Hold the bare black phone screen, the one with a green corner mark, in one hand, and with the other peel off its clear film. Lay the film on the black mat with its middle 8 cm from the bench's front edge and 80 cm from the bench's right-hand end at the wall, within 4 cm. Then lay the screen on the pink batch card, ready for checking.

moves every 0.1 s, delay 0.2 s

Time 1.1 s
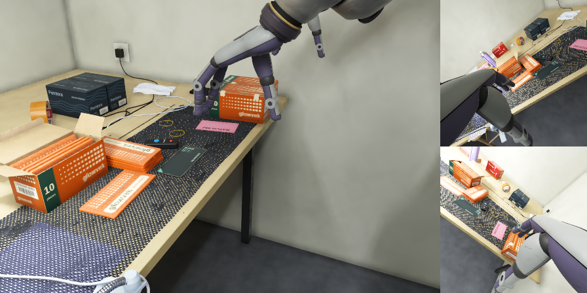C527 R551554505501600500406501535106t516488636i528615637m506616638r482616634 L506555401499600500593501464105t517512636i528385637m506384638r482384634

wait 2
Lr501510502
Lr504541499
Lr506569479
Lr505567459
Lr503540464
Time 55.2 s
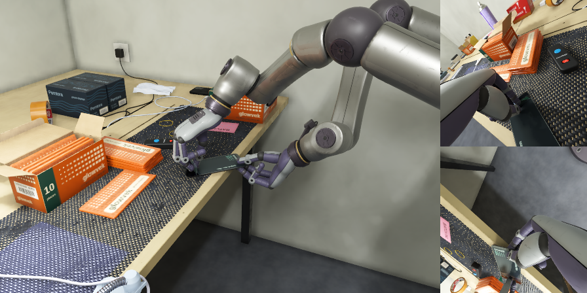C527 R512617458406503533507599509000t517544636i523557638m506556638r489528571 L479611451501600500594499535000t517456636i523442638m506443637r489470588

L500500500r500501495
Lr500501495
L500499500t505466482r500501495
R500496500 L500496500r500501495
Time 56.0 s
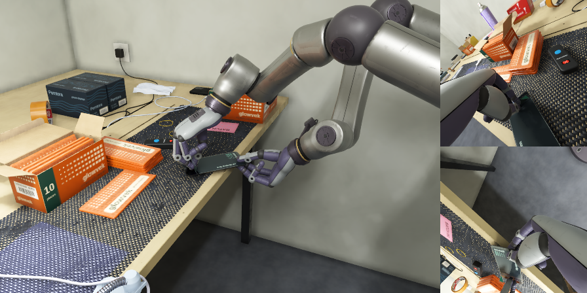C527 R512615458406503533507599509000t516544636i523557637m505556638r489528571 L479609451501600500594499534000t517454635i523443637m505443636r489473575

R500485499 L500480501r500499498
R500489500 L500481501
R500494500 L501483501
R500497500 L502484501
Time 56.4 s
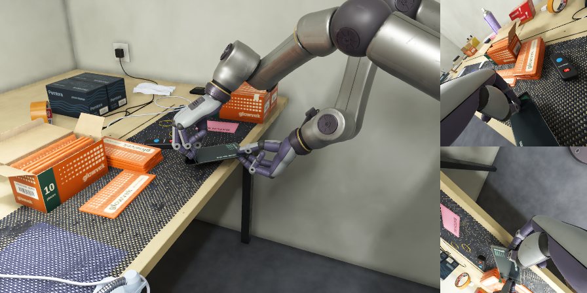C527 R512608458406503533507599509000t517544636i523557638m506556638r489528571 L479601451501600500594499534000t517454635i523443637m505443637r489472571

L503485501
L504487501
L505488502
L503492501
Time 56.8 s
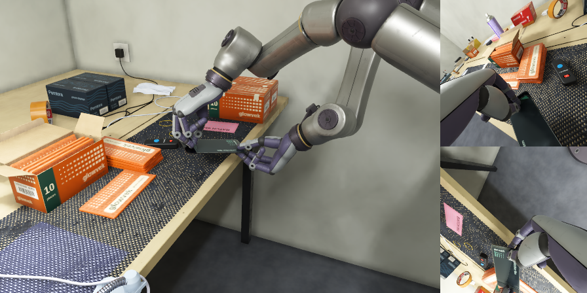C527 R512607458406503534507599509000t517544636i523558638m505555637r489528571 L480594451501600500594499534000t517454635i523443637m505443637r489472571

Rt500532484i498474486m500486492
L500500500
R500500500
hold
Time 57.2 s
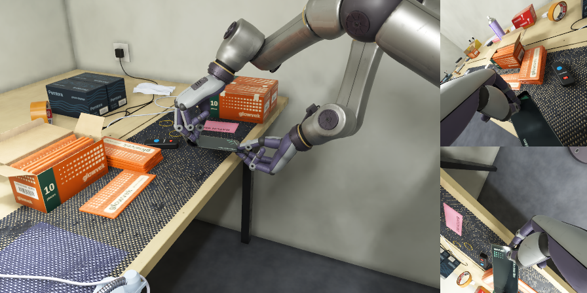C527 R512607458406503534506599509000t518544636i523559638m506555638r489528571 L481591452501600500594499534000t517454635i523443637m506443637r489472571

R500497500501500497500 L501497500
R500495500502500494500 L501494500
R499493500503500492500 L502492501
R499492500503500491500 L502492501
R499492500504500491500 L502492501
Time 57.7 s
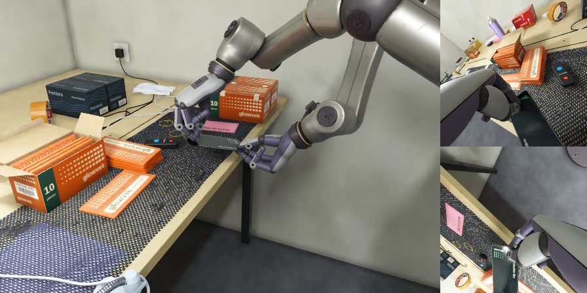C527 R512606458406506534510599510000t518544636i523559638m505555638r489528571 L482590452501600500594499534000t517454635i523443637m506443637r489472571

R499493499503500491500t498532484i497472485 L502493501
R499494499502500492500 L502493501
R500496499502500494500 L501493501
hold
